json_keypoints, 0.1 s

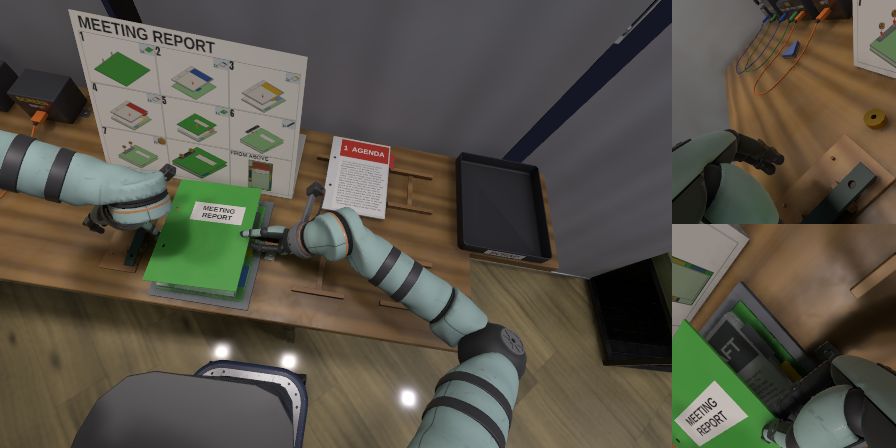R 439 -6 84, 1 100 -9, 0 -9 -100, 0, tips 13 35 104, 18 43 105, 3 43 104. L 423 219 62, 0 -1 -100, 3 -100 1, 81, tips 13 10 103, 18 -89 104, 3 -90 105. Base. Camera 212 -136 679, 43 -5 -90, 12 -99 12
{"right": {"points": [437.4, -125.6, 94.9, 438.7, -5.2, 94.4, 438.7, -7.0, 74.4], "thumb": [13.2, 34.5, 103.6], "index": [17.6, 42.8, 105.4], "middle": [3.0, 42.9, 104.5]}, "left": {"points": [423.5, 219.5, 182.1, 424.9, 168.6, 62.3, 421.8, 269.1, 61.8], "thumb": [12.8, 10.1, 103.3], "index": [17.7, -88.8, 104.0], "middle": [3.1, -89.5, 105.2]}, "base": [0.0, 0.0, 0.000]}

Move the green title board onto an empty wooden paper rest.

{"right": {"points": [437.6, -125.6, 95.0, 438.9, -5.2, 94.6, 438.9, -6.9, 74.7], "thumb": [20.1, 73.5, 74.4], "index": [14.4, 14.0, 85.8], "middle": [4.4, 30.0, 95.9]}, "left": {"points": [423.5, 219.5, 182.1, 424.9, 168.7, 62.3, 421.8, 269.2, 61.8], "thumb": [13.1, 10.4, 103.6], "index": [17.8, -88.8, 104.1], "middle": [3.0, -89.8, 105.2]}}
